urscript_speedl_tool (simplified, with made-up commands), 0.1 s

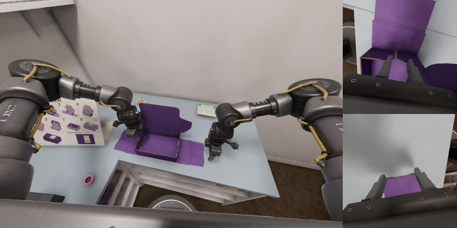R 214 619 271, -1 100 -2, -15 -2 -99, 70. L -191 584 356, 2 100 7, 19 -7 98, 36. Base. Head 3 48. Camera 663, 0 74 67, 100 0 0

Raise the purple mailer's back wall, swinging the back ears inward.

right: speedl(in_tool([-0.003, -0.003, 0.049, -0.04, 0.00, -0.04]), a=5)
right: rq_move(92)
left: speedl(in_tool([-0.001, 0.013, 0.001, -0.11, 0.02, -0.03]), a=5)
left: rq_move(157)
set_base([0.000, 0.000, 0.00])
set_head([0.00, 0.00])
